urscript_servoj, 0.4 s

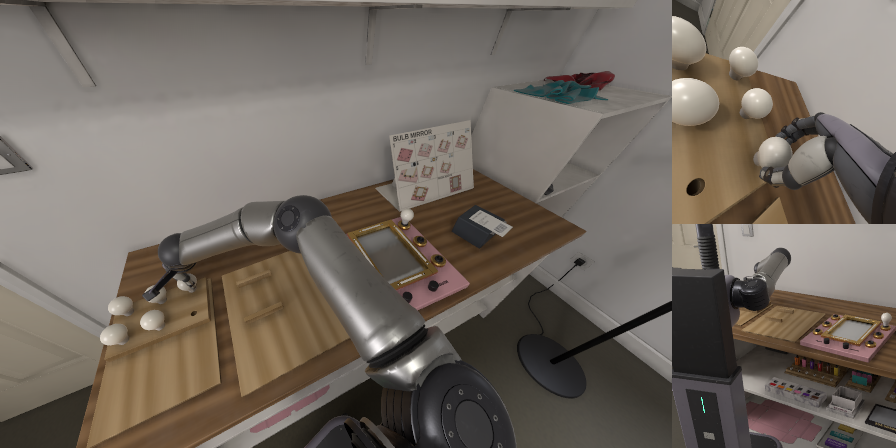R joints 108 9 50 69 -88 -35 50, 637 38 73, 0 0 -100, 96 29 0, 39, tips 12 12 104, 20 64 105, 5 64 105, -9 34 52. Torso joints 702. Base. Head -40 43. Camera 115 -54 600, 56 -47 -68, -64 -76 0
servoj([1.8766, 0.1541, 0.8765, 1.2012, -1.5411, -0.6166, 0.8726])
rq_move(132)
set_thumb([0.012, 0.012, 0.104])
set_index([0.020, 0.064, 0.105])
set_middle([0.005, 0.064, 0.105])
set_ring([-0.009, 0.034, 0.052])
set_torso([0.702])
set_base([0.000, 0.000, 0.0000])
set_head([-0.6998, 0.7488])

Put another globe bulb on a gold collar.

servoj([1.9218, 0.1668, 0.8992, 1.2112, -1.4918, -0.6552, 0.8299])
rq_move(179)
set_thumb([0.014, 0.029, 0.101])
set_index([0.019, 0.055, 0.103])
set_middle([0.005, 0.055, 0.103])
set_ring([-0.009, 0.034, 0.049])
